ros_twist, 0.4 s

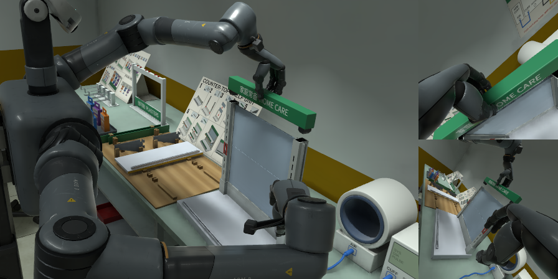R 417 -433 289, 28 41 -87, 48 73 50, 50, tips 17 13 124, 27 80 125, 6 80 125, -16 80 121. L 606 -119 434, 0 1 -100, -100 2 0, 26, tips 17 -27 123, 26 -69 124, 6 -69 124, -15 -69 121. Base. Camera -79 -957 764, 47 78 -41, 87 -50 5

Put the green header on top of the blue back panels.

right_twist: {linear: {x: 0.000, y: 0.000, z: 0.000}, angular: {x: 0.00, y: 0.00, z: 0.00}}
right_gripper: {position: 0.050}
right_thumb: {thumb_x: 0.000, thumb_y: 0.000, thumb_z: 0.000}
right_index: {index_x: 0.000, index_y: 0.000, index_z: 0.000}
right_middle: {middle_x: 0.000, middle_y: 0.000, middle_z: 0.000}
right_ring: {ring_x: 0.000, ring_y: 0.000, ring_z: 0.000}
left_twist: {linear: {x: 0.001, y: 0.006, z: -0.011}, angular: {x: 0.00, y: -0.02, z: -0.02}}
left_gripper: {position: 0.011}
left_thumb: {thumb_x: 0.000, thumb_y: 0.000, thumb_z: 0.000}
left_index: {index_x: 0.000, index_y: 0.000, index_z: 0.000}
left_middle: {middle_x: 0.000, middle_y: 0.000, middle_z: 0.000}
left_ring: {ring_x: 0.000, ring_y: 0.000, ring_z: 0.000}
cmd_vel: {linear: {x: 0.000, y: 0.000}, angular: {z: 0.000}}
